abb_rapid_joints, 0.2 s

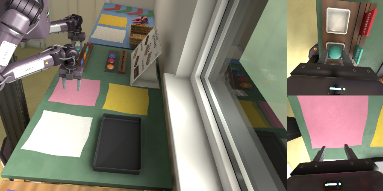R joints -34 25 -28 137 20 -97 -59, 228 -147 87, 0 0 -100, 97 -24 -1, 61. L joints -24 -8 25 121 28 -96 -158, 268 374 43, 0 0 -100, 97 -25 0, 44. Torso joints 795. Base. Camera 246 -1150 846, 29 74 -61, 96 -25 16
T_ROB_R: MoveAbsJ [-34.2,24.6,-28.5,137.3,20.2,-96.5,-59.4], vmax, fine, tool0;
T_ROB_R: g_MoveTo 61.1;
T_ROB_L: MoveAbsJ [-24.2,-8.4,24.6,121.0,27.8,-96.1,-157.7], vmax, fine, tool0;
T_ROB_L: g_MoveTo 43.7;
Set_torso [794.9];
Set_base [0.0,0.0,0.0];

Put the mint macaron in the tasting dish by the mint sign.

T_ROB_L: MoveAbsJ [-24.2,-8.2,24.5,121.0,27.8,-96.2,-157.6], vmax, fine, tool0;
T_ROB_L: g_MoveTo 57.7;
Set_base [0.1,0.2,0.0];
